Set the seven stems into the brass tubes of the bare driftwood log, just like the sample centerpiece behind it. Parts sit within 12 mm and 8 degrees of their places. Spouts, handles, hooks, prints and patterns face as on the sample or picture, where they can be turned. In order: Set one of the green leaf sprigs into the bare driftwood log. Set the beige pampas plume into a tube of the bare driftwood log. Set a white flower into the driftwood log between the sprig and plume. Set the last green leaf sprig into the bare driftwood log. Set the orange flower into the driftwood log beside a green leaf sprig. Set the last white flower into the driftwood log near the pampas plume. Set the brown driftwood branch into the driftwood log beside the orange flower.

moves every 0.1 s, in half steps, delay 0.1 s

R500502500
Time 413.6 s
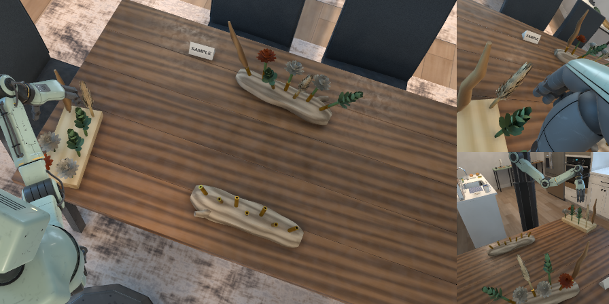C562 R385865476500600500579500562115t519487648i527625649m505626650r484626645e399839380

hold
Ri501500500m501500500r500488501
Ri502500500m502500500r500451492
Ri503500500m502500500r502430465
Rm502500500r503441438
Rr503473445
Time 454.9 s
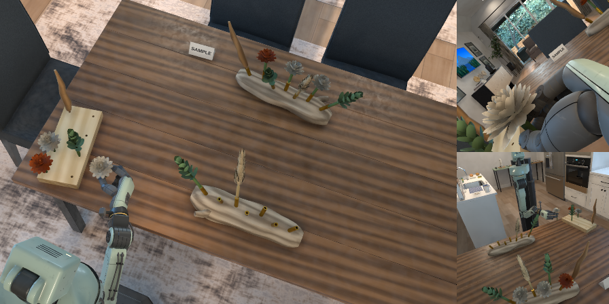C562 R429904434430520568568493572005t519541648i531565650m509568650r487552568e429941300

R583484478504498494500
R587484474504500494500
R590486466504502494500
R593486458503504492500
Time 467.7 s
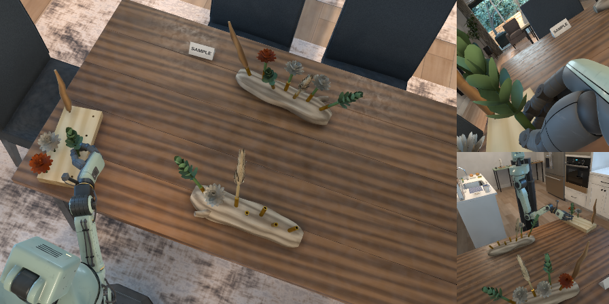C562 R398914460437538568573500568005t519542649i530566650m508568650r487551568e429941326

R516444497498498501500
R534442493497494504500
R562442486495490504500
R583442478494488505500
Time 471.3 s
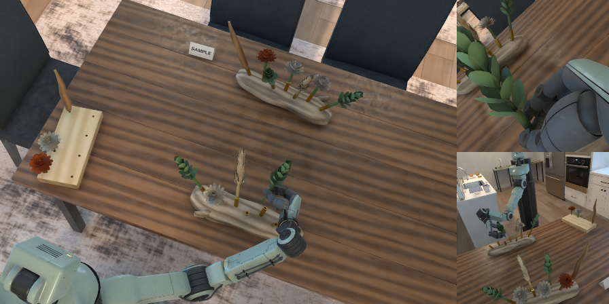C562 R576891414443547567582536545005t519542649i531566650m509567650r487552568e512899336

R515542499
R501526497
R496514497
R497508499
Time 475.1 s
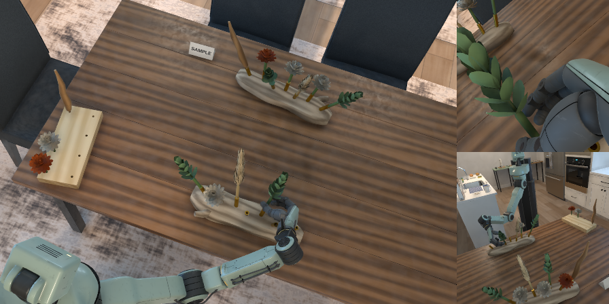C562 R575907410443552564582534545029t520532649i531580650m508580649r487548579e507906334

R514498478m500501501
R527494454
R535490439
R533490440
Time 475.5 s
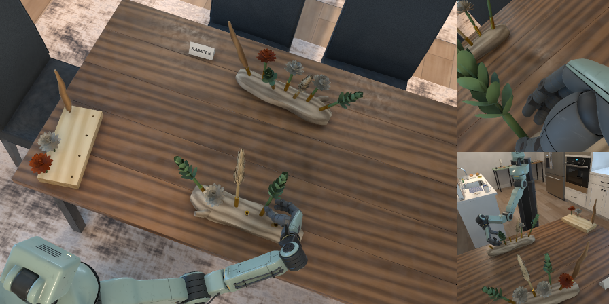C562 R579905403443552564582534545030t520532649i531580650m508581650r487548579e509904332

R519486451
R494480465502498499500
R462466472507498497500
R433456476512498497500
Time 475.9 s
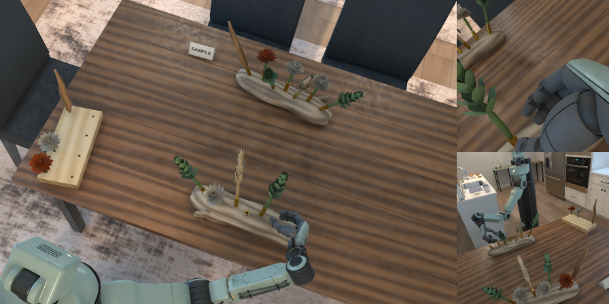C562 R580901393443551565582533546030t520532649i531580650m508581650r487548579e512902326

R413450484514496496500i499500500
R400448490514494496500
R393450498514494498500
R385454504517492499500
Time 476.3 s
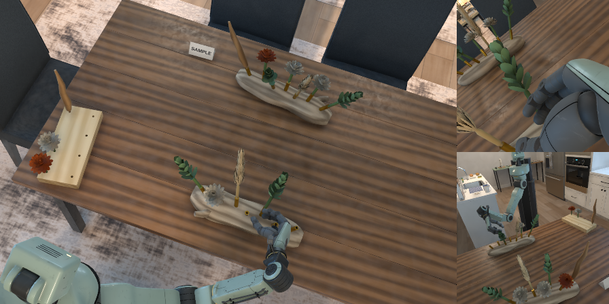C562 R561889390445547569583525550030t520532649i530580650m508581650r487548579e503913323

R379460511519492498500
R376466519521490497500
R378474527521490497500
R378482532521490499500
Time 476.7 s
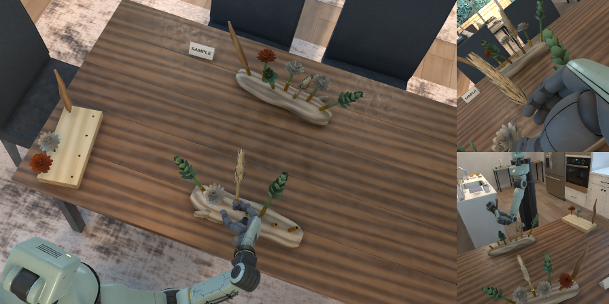C562 R534880393443540572581514557030t520532649i530580650m508581650r487548579e491923322

R377490539521488499500
R379498544521488499500
R382508550520488500500
R383514551520490500500
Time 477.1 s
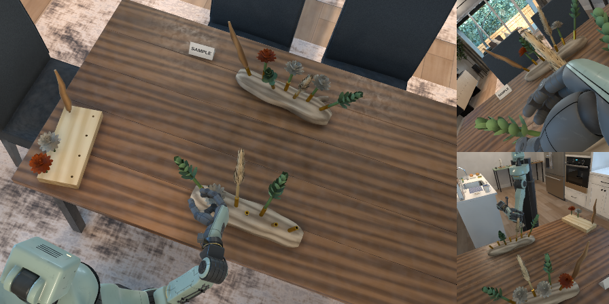C562 R507877402438530573577503564030t520532649i530580650m508581650r487548579e473933324

R384520555520490500500
R385524557519492498500
R392530556517494499500
R398534555514496498500
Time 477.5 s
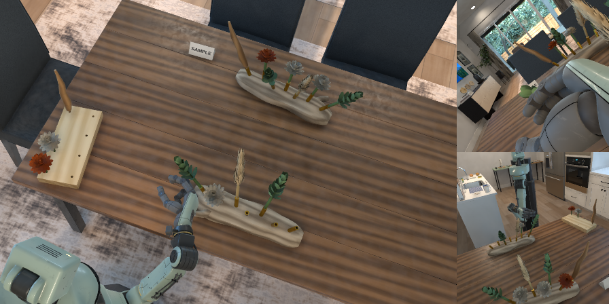C562 R481881414434521572572493569030t520532649i530580650m508581650r487548579e451940322

R406536554511500499500
R412538548508502498500
R417538544505504497500
R424538541504508498500
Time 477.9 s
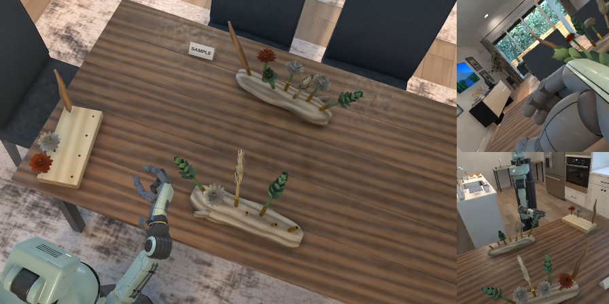C562 R460888425434517573572486568030t520532649i530580650m508581650r487548579e434942314

R430538535502510499500
R433540532499510498500
R439536525496510497500
R445532519497512499500
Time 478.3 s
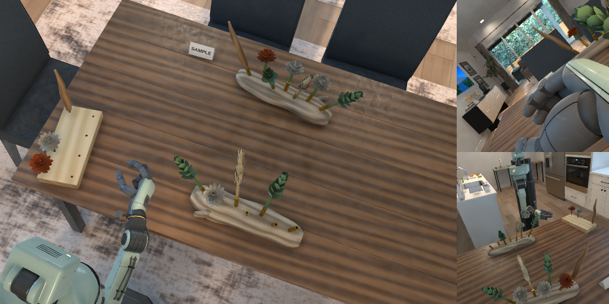C562 R444897434440518578577485562030t520532649i530580650m508581650r487548579e428942302

R447530514497512499500
R450528511496510500500
R455524508496510500500
R458522505496510500500
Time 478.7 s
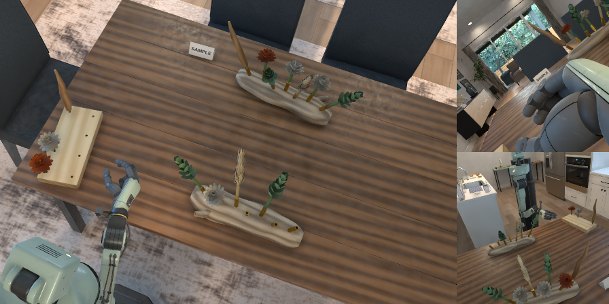C562 R434902436447520582581487556030t520532649i530580650m508581650r487548579e429941297

R456522501496512500500
R455522499496512500500
R453522498496512500500
R450522497494512501500
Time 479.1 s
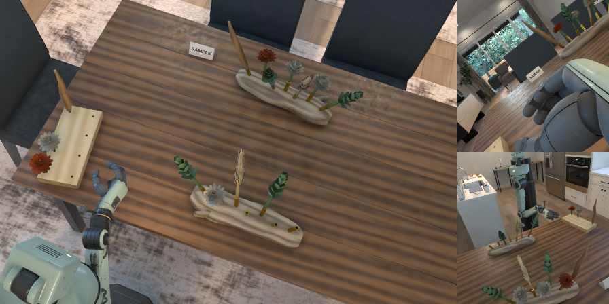C562 R424906437454523586586488549030t520532649i530580650m508581650r487548579e433941295

R446520493494512501500
R444520489494514501500
R441520488494514501500
R439520487494514501500
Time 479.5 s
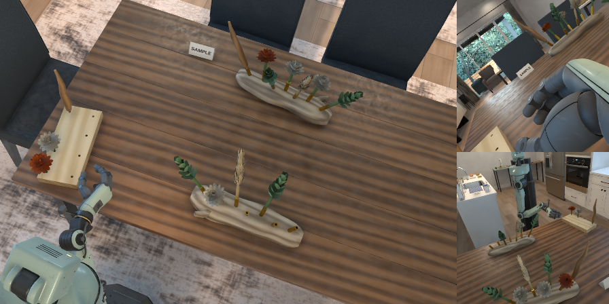C562 R412911435463527589591491540030t520532649i530580650m508581650r487548579e437941299

R433520485492514502500
R428520483493516503500
R425522482493516503500
R415524480490518502500
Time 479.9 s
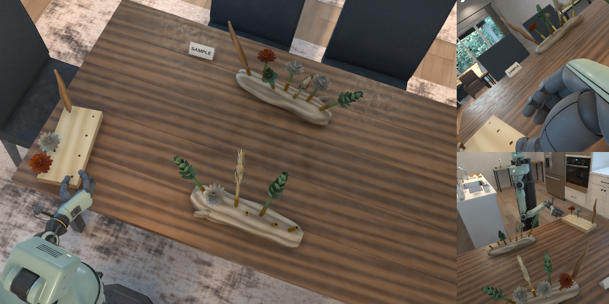C562 R398915431474530592596494529030t520532649i530580650m508581650r487548579e435942308

R405524477489520505500
R406522478491518504500
R420518485490516502500
R441514493492512502500
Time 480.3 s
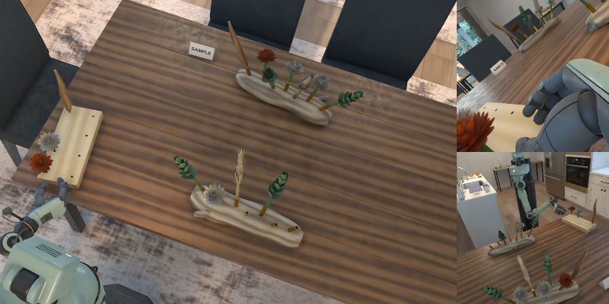C562 R378919426487534593599498514030t520532649i530580650m508581650r487548579e421941320

R466508503495506503500
R484506508496502502500
R494504507
hold
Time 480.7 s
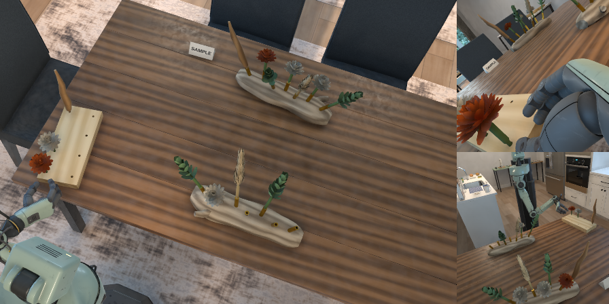C562 R372920426492537592600500509030t520532649i530580650m508581650r487548579e412939325

hold
hold
R497502521
R495500545
R494502554
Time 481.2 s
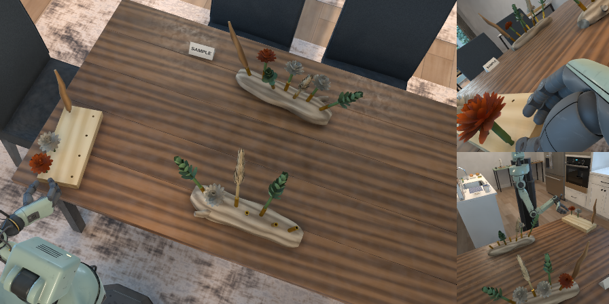C562 R371920428491537592600500510030t520532649i530580650m508581650r487548579e411939326

R495502551
R496502544
R497500537
R499502521
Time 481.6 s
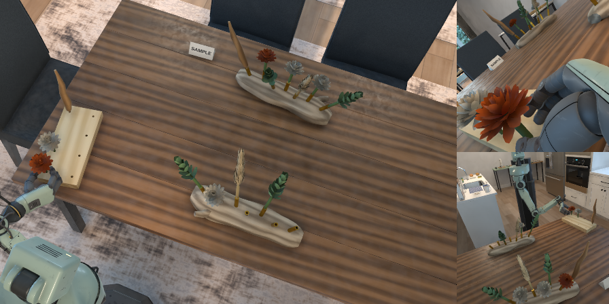C562 R370920439491537592600500509030t520532649i530580650m508581650r487548579e407937332

hold
R499502498
Rt500502500i500498500m500497500
Rt500506500i500495500m500494500
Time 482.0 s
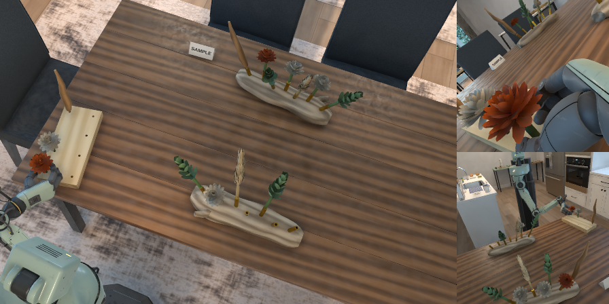C562 R370920442491537592600500509030t520532649i530580650m508581650r487548579e406936334

Ri500495500m500494500
Rt500505500i500495500m500494500
Rt500505500i500495500m500494500
Rt500505500i500495500m500494500
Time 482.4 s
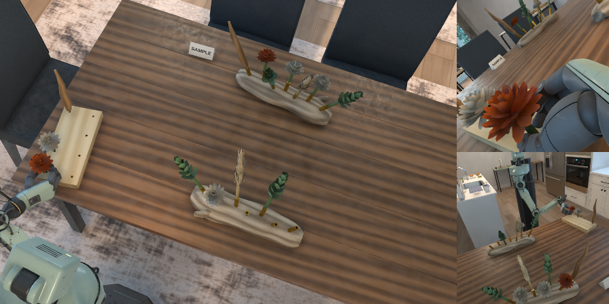C562 R370920442491537592600500509018t520538649i530575650m508574650r487548579e406936334

Rt500505500i500494500m500494500
Rt500505500i500494500m500493499
Rt499500500i500494500m500499499
Ri500494499
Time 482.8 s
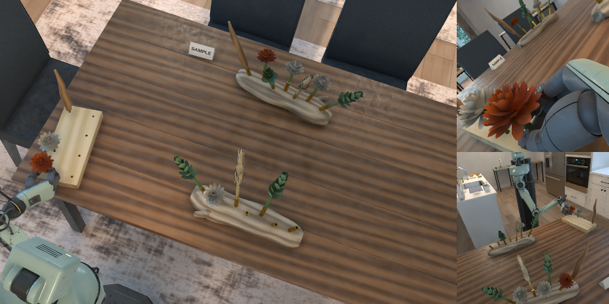C562 R370920442491537592600500509008t520541649i530568650m509569651r487548579e406936334

Rt500507498i500498499m499495498
Rt501513497i499498499m499493498r500500498
Rt501518495i499497498m499491497r500500496
Ri499495498
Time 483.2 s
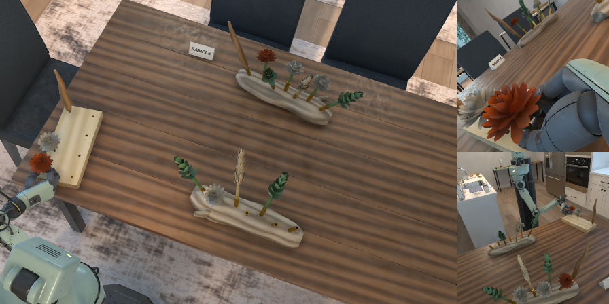C562 R370920442491537592600500509006t520541649i531566650m508568651r487548579e406936334

Rt501515495r500500496
Ri499494498r500500497
Rr500500497
Rr500501497
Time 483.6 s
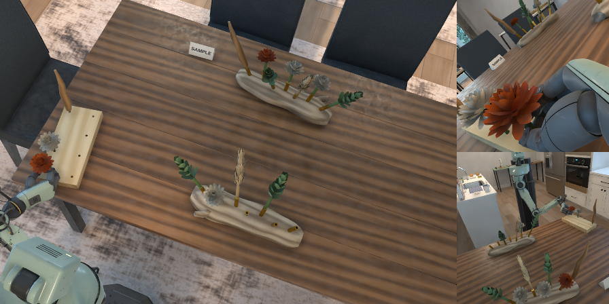C562 R370920442491537592600500509005t520543649i531566650m508568651r487548574e406936334

hold
Rr500501497
hold
Rr500501497
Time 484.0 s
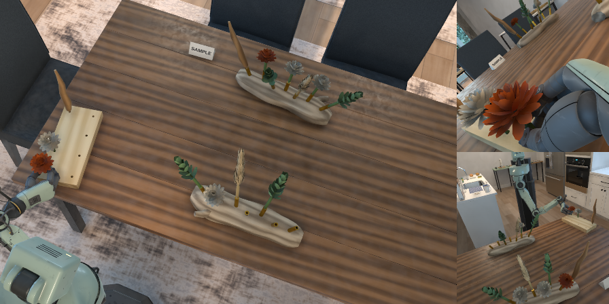C562 R370920442491537592600500509005t520543649i531566650m508568651r487549570e406936334

hold
R500498500
R500480500m499490496r500501499
R500460500
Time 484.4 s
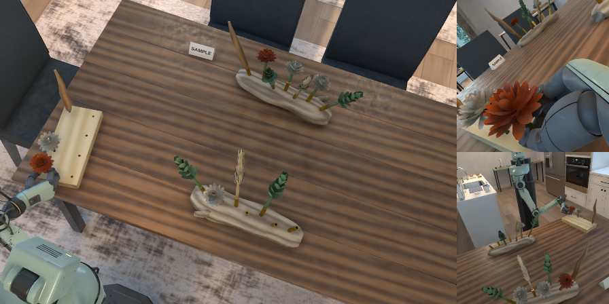C562 R370920442491538592600500509005t520543649i531566650m508568651r487550568e406936334

R500450500
R502448499
R516452497502502499500
R536460492505504497500
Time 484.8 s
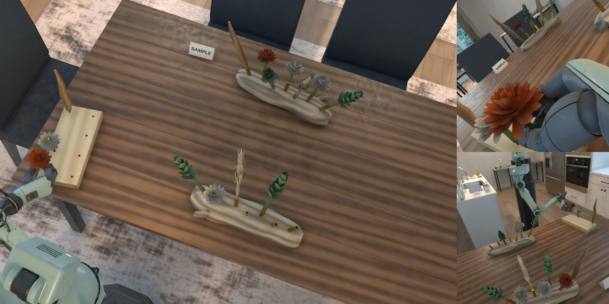C562 R370909442491538592600500510005t520543649i531566650m508568651r487551567e403935336

R566464484513508494500
R591468477517512490500
R604470473519514489500
R609474473519514489500
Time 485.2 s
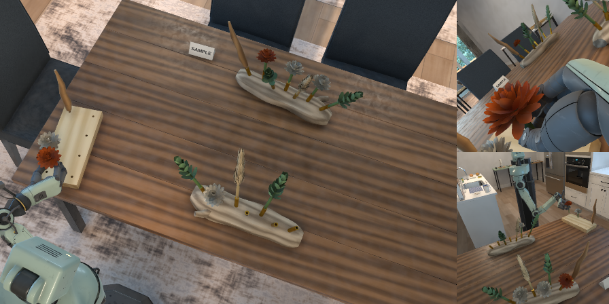C562 R384900438498531595600495504005t520543649i531566650m508567651r487551567e408937333

R611478472519516489500
R611478472521516488500
R610474470521516488500
R610472470521516488500
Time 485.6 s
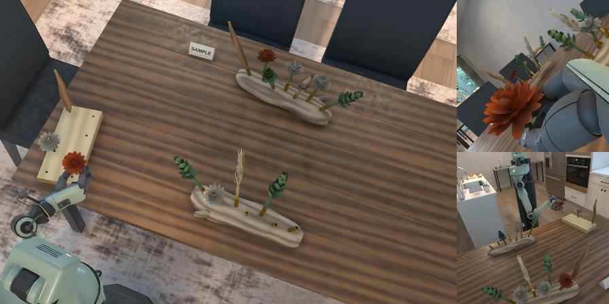C562 R409894432510517598599486492005t520543649i531566650m508567651r487551567e421941324

R608472471521516488500
R606472472519514489500
R606470472519514489500
R608468471520514491500
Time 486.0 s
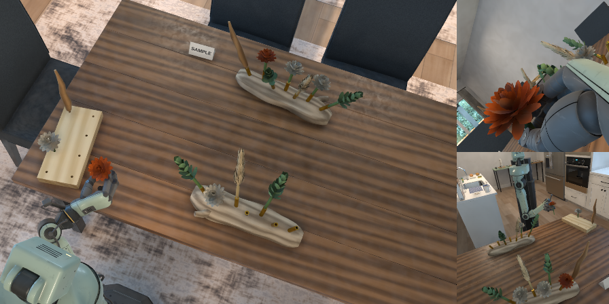C562 R433886426521501598596480480005t520543649i531566650m508567651r487551567e431942313

R608468471520514491500
R606470472518512491500
R603472473516512492500
R599476475515510495500t499515495m500492496
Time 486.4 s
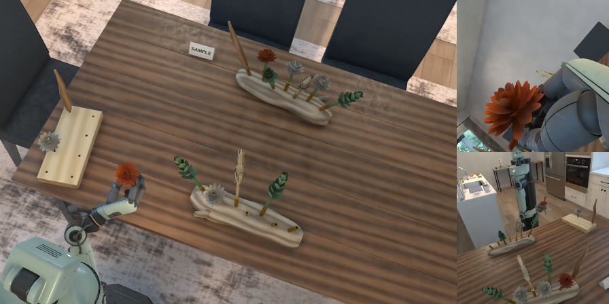C562 R458877419529486595592476469005t520543649i531566650m508567651r487551567e434942304

R597478476514508496500
R595480477512508497500
R593484478509506500500
R592486479507504501500
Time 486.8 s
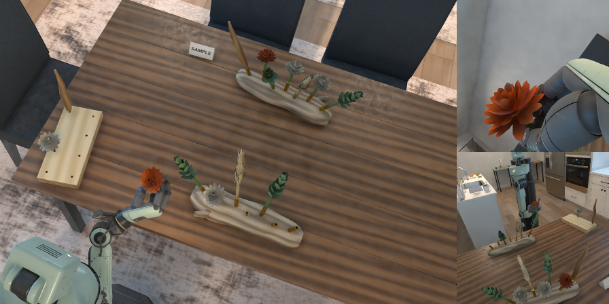C562 R479871414533475591589476461005t520543649i531566650m508568651r487551567e432941300

R590488479505502502500
R588492480504502505500
R589496482503500505500
R587500483501498506500
